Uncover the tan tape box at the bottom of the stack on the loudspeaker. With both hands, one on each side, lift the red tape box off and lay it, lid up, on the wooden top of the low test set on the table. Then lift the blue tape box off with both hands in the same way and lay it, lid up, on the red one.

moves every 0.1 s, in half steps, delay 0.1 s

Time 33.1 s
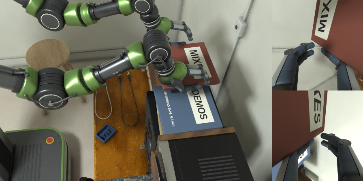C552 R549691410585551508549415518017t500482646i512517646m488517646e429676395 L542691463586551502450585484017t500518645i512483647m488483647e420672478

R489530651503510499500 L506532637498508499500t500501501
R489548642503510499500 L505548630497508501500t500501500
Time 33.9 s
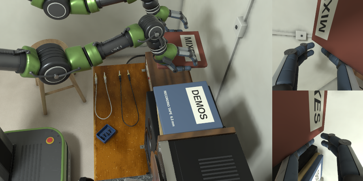C552 R547712443586551502551415514017t500482646i512517646m488517646e428671410 L545712496586551495449585487018t500518646i512483647m488483647e419675494

hold
Lt500500499
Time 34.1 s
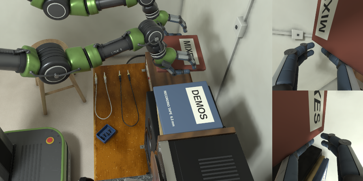C552 R547716444586551502551415514018t500481645i512517646m488517646e428671410 L544716496586551495449585487018t500518646i512483647m488483647e418676494

hold
hold
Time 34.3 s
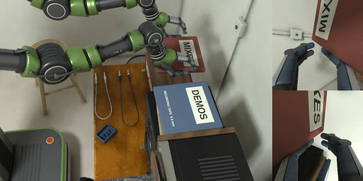C552 R547717444586551502551415514018t500481645i512517646m488517646e428671410 L544717496586551495449585487018t500518646i512483647m488483647e418676494

Rt500503499
Rt500503500
R495496504 L496498491t500499500
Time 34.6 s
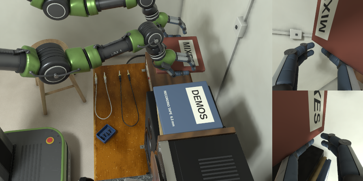C552 R547717444586551502551415514018t500482645i512517646m488517646e428671410 L544717496586551495449585487018t500519645i512483647m488483647e418676494

R495502504t500502500e508498507 L496504491e506504497
R495514504e508510507 L496514491t500499501e506514497
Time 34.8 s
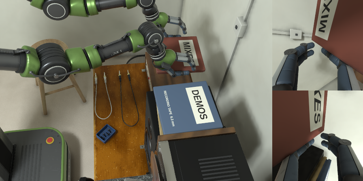C552 R547717444586551502551415514017t500482646i512517646m488517646e428671410 L544717496586551495449585487018t500518645i512483647m488483647e418676494

R497526505e508522507 L498528492e506528497
R497538505e508532507 L498538492e506538497
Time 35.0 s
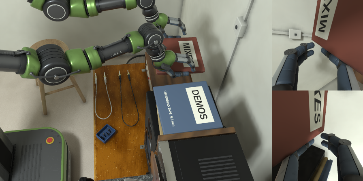C552 R547720444586551502551415514017t500482646i512517646m488517646e428674410 L544720496586551495449585487018t500518646i512483647m488483647e418678494

R497548505e508538507 L498550492e506544497
R495560504e506540506 L498560492e506546497
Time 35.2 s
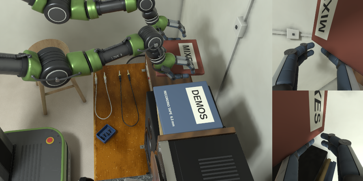C552 R547723444586551502551415514017t500482646i512517646m488517646e428676410 L544723496586551495449585487017t500518646i512483647m488483647e418680494

R495558504e506540506 L495560493e506546497
R494554506e506540506 L495554493e506544497
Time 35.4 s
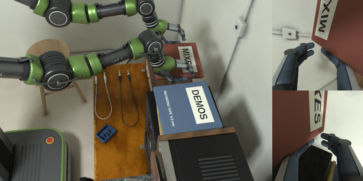C552 R547729444586551502551415514017t500482646i512517646m488517646e428682410 L544729496586551495449585487017t500518646i512483647m488483647e418687494

R494546506t500501499e506538506 L495548493t500501500e506544497
R494542506e506538506 L498544492e506542497
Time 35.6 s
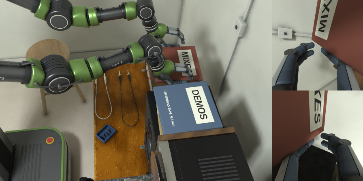C552 R547733444586551502551415514017t500482646i512517646m488517646e428684410 L544733496586551495449585487017t500518646i512483647m488483647e418689494

R497544505e508538507 L498546492e506542497
R497544505e508540507 L498546492t500500499e506544497
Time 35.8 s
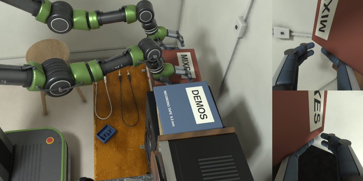C552 R547737444586551502551415514018t500482645i512517646m488517646e428688410 L544737496586551495449585487018t500518646i512483647m488483647e418693494

R497548505e508540507 L498550492e506546497
R495548504e506542506 L498548492e506546497
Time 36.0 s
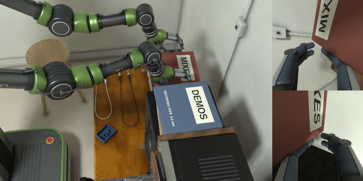C552 R547741444586551502551415514018t500482645i512517646m488517646e428692410 L544741496586551495449585487018t500518645i512483647m488483647e418697494

R495546504t500502500e506542506 L496548491e506546497
R495546504e506542506 L496546491e506546497
